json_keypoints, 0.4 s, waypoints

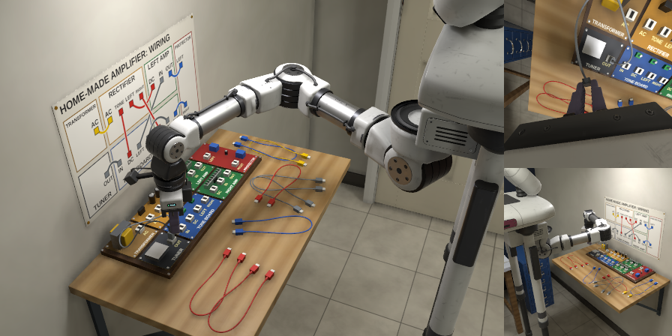R 722 199 130, 2 2 -100, 56 -83 0, 13. Base. Camera 150 935 959, 36 -72 -59, -90 -43 -3
{"arm": {"points": [719.5, 196.5, 250.3, 713.3, 212.7, 130.4, 731.5, 185.5, 130.3]}, "base": [0.0, 0.0, 0.000]}

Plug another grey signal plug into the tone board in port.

{"arm": {"points": [720.0, 124.3, 257.5, 732.5, 162.2, 143.9, 749.1, 151.0, 143.7]}}
